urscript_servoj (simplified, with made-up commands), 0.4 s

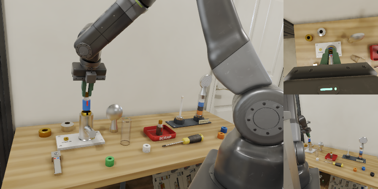R joints -9 37 93 -30 35 65, 639 -44 201, 34 -23 -91, -55 -83 0, 11. Torso joints 502. Base. Camera 91 495 415, 48 -84 -26, -85 -51 8
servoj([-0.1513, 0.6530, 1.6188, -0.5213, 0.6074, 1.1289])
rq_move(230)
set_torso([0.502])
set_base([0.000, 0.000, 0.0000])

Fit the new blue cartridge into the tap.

servoj([-0.1513, 0.6851, 1.6412, -0.5640, 0.5604, 1.1795])
rq_move(255)
set_base([0.000, 0.000, 0.0001])
